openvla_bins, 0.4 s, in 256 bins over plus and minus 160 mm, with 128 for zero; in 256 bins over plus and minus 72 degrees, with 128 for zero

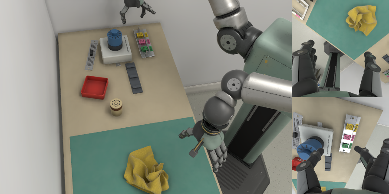R -61 -403 1418, -1 56 83, 89 -37 27, 82, tips 0 -54 145, 23 103 129, 0 45 146, -23 103 129. L 177 170 904, -4 58 81, -74 -56 37, 126, tips 0 76 145, 23 -74 147, 0 -74 147, -23 -74 147. Base. Camera 1101, 4 -58 -81

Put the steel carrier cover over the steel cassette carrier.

106 174 78 129 112 106 106 128 136 128 128 128 128 128 117 128 128 128 128 128 128 128 128 128 128 255 128 128 128 128 128 128 128 128 128 128 128 128 128 128 128
